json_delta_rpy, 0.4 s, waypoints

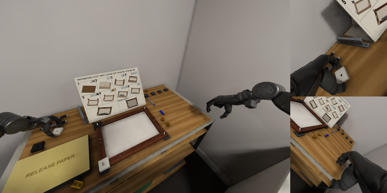R 522 -398 135, 0 0 -100, 79 61 1, 51, tips 15 14 124, 24 80 125, 7 80 126, -10 40 66, -22 39 59. L 483 526 35, 0 0 -100, -98 -18 0, 55, tips 15 -12 124, 24 -82 126, 7 -81 126, -10 -40 66, -21 -39 60. Base. Head 0 30. Camera 135 0 531, 81 0 -59, 0 -100 0

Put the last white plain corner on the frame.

{"right": {"position": {"x": -1.0, "y": -1.1, "z": 0.7}, "rotation": {"roll": -0.4, "pitch": 0.1, "yaw": 0.8}, "grip": 0.54, "thumb": {"thumb_x": 0.2, "thumb_y": -0.3, "thumb_z": 0.0}, "index": {"index_x": 0.0, "index_y": -0.8, "index_z": 0.0}, "middle": {"middle_x": 0.0, "middle_y": 0.5, "middle_z": 0.0}, "ring": {"ring_x": 0.0, "ring_y": 0.1, "ring_z": -0.1}, "little": {"little_x": 0.2, "little_y": 0.0, "little_z": 0.1}}, "left": {"position": {"x": 0.5, "y": 0.0, "z": -3.4}, "rotation": {"roll": 0.0, "pitch": -0.1, "yaw": -0.5}, "grip": 0.56, "thumb": {"thumb_x": 0.0, "thumb_y": -2.9, "thumb_z": 0.0}, "index": {"index_x": 0.0, "index_y": 3.0, "index_z": 0.0}, "middle": {"middle_x": 0.0, "middle_y": 3.0, "middle_z": 0.0}, "ring": {"ring_x": -0.1, "ring_y": 0.0, "ring_z": -0.3}, "little": {"little_x": 0.3, "little_y": 0.0, "little_z": 0.1}}, "base": {"forward": -0.3, "left": -0.1, "turn_left": 0.0}, "head": {"pan": -0.1, "tilt": 0.0}}
